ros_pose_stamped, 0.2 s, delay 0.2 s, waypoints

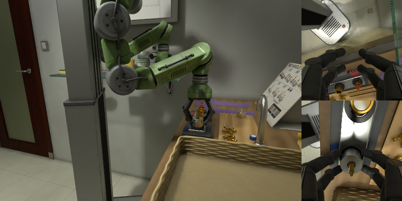R 337 -136 72, 0 0 -100, 97 -25 0, 37, tips 19 -27 146, 18 26 146, -18 27 146, -18 -27 146. L 243 170 190, 0 0 -100, 70 71 0, 24, tips 18 20 147, 18 -20 147, -18 -20 147, -18 20 147. Base. Camera 92 -827 345, 8 96 -26, 100 -9 -1
right_pose: {position: {x: 0.3375, y: -0.1363, z: 0.0718}, orientation: {x: 0.789, y: 0.614, z: -0.003, w: 0.001}}
right_gripper: {position: 0.0375}
right_thumb: {thumb_x: 0.0188, thumb_y: -0.0271, thumb_z: 0.1457}
right_index: {index_x: 0.0184, index_y: 0.0263, index_z: 0.1457}
right_middle: {middle_x: -0.0184, middle_y: 0.0270, middle_z: 0.1461}
right_ring: {ring_x: -0.0184, ring_y: -0.0270, ring_z: 0.1462}
left_pose: {position: {x: 0.2434, y: 0.1697, z: 0.1905}, orientation: {x: -0.381, y: -0.925, z: -0.001, w: 0.001}}
left_gripper: {position: 0.0237}
left_thumb: {thumb_x: 0.0184, thumb_y: 0.0199, thumb_z: 0.1465}
left_index: {index_x: 0.0184, index_y: -0.0197, index_z: 0.1469}
left_middle: {middle_x: -0.0184, middle_y: -0.0197, middle_z: 0.1469}
left_ring: {ring_x: -0.0184, ring_y: 0.0197, ring_z: 0.1469}
base: {forward: 0.0000, left: 0.0000, turn_left: 0.000}

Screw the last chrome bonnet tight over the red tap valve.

right_pose: {position: {x: 0.3374, y: -0.1359, z: 0.0870}, orientation: {x: 0.789, y: 0.614, z: -0.003, w: 0.001}}
right_gripper: {position: 0.0435}
right_thumb: {thumb_x: 0.0183, thumb_y: -0.0300, thumb_z: 0.1461}
right_index: {index_x: 0.0184, index_y: 0.0303, index_z: 0.1461}
right_middle: {middle_x: -0.0184, middle_y: 0.0304, middle_z: 0.1460}
right_ring: {ring_x: -0.0184, ring_y: -0.0300, ring_z: 0.1472}
left_pose: {position: {x: 0.2430, y: 0.1695, z: 0.1906}, orientation: {x: -0.374, y: -0.927, z: 0.003, w: 0.002}}
left_gripper: {position: 0.0247}
left_thumb: {thumb_x: 0.0184, thumb_y: 0.0203, thumb_z: 0.1471}
left_index: {index_x: 0.0184, index_y: -0.0200, index_z: 0.1470}
left_middle: {middle_x: -0.0184, middle_y: -0.0200, middle_z: 0.1470}
left_ring: {ring_x: -0.0184, ring_y: 0.0201, ring_z: 0.1470}
base: {forward: 0.0003, left: 0.0001, turn_left: 0.000}
